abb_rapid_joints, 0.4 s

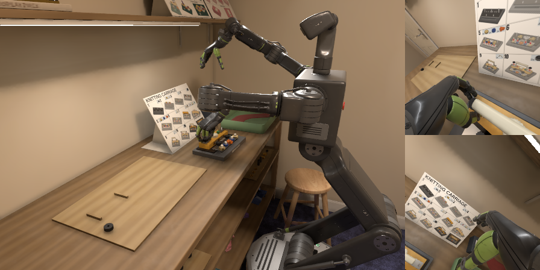R joints 114 35 -78 82 -102 93 -135, 563 -180 384, 0 0 -100, 100 0 0, 96, tips 15 -12 123, 21 106 124, 4 106 125, -13 107 122, -28 104 102. L joints 93 16 -105 104 59 -98 145, 492 49 79, 16 -13 -98, -62 -79 1, 30, tips 15 -24 124, 24 -69 126, 6 -69 125, -10 -40 66, -21 -40 59. Torso joints 370. Base. Camera -41 1133 574, 42 -83 -37, -89 -45 -1
T_ROB_R: MoveAbsJ [113.5,35.4,-77.5,82.0,-101.6,92.9,-134.9], vmax, fine, tool0;
T_ROB_R: g_MoveTo 96.0;
T_ROB_R: Set_thumb [15.0,-12.0,123.1];
T_ROB_R: Set_index [21.1,105.6,124.2];
T_ROB_R: Set_middle [4.0,106.3,125.3];
T_ROB_R: Set_ring [-12.5,106.7,121.6];
T_ROB_R: Set_little [-28.1,104.4,102.2];
T_ROB_L: MoveAbsJ [93.4,15.6,-104.8,103.5,58.6,-98.2,145.2], vmax, fine, tool0;
T_ROB_L: g_MoveTo 29.6;
T_ROB_L: Set_thumb [15.3,-24.3,124.2];
T_ROB_L: Set_index [23.8,-68.9,125.6];
T_ROB_L: Set_middle [6.4,-68.9,125.1];
T_ROB_L: Set_ring [-9.8,-40.2,65.8];
T_ROB_L: Set_little [-21.4,-39.5,59.3];
Set_torso [369.7];
Set_base [0.0,0.0,0.0];

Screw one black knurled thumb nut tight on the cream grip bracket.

T_ROB_R: Set_thumb [14.9,-12.0,123.1];
T_ROB_L: MoveAbsJ [93.4,15.6,-104.9,103.5,58.7,-98.1,145.1], vmax, fine, tool0;
T_ROB_L: g_MoveTo 22.9;
T_ROB_L: Set_thumb [15.3,-28.3,124.2];
T_ROB_L: Set_index [23.8,-63.9,125.7];
T_ROB_L: Set_middle [6.4,-64.9,125.1];
T_ROB_L: Set_little [-21.3,-39.5,59.4];
Set_base [0.0,0.1,0.0];
